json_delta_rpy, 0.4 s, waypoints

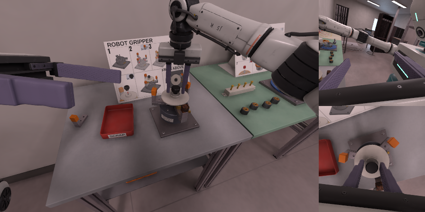R 578 -74 166, 0 0 -100, -14 -99 0, 45. L 318 85 369, -12 -99 -7, -91 8 40, 128. Head -1 43. Camera 153 -2 475, 73 -1 -68, -2 -100 0

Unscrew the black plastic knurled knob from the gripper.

{"right": {"position": {"x": -0.1, "y": -0.1, "z": -0.2}, "rotation": {"roll": 0.1, "pitch": 0.0, "yaw": -53.1}}, "left": {"position": {"x": -0.1, "y": 0.1, "z": 0.0}}, "head": {"pan": -0.1, "tilt": -0.1}}
